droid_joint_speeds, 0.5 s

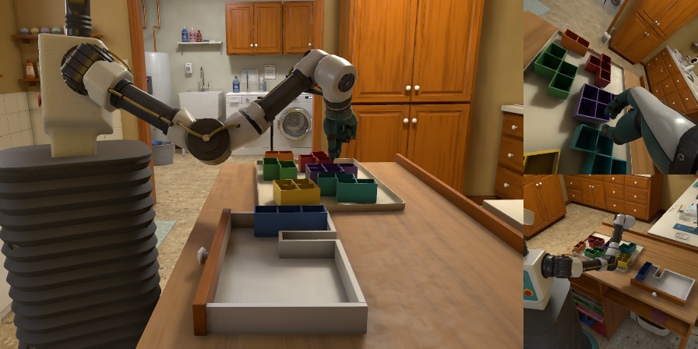R joints 54 32 78 58 -104 -43, 584 -378 102, 0 0 -100, 65 76 0, 17, tips 15 31 124, 23 63 125, 6 62 125, -10 40 66, -22 39 59. Torso joints 289. Base. Camera 4 -1255 314, 38 89 -25, 92 -40 -1

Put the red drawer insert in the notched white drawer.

[0.00, 0.00, -0.01, 0.00, 0.00, -0.01, 0.83, 0.000, 0.000, 0.000, 0.000, 0.000, 0.000, 0.000, 0.000, 0.000, 0.000, 0.000, 0.000, 0.000, 0.000, 0.000, 0.000, 0.000, 0.001, 0.531]
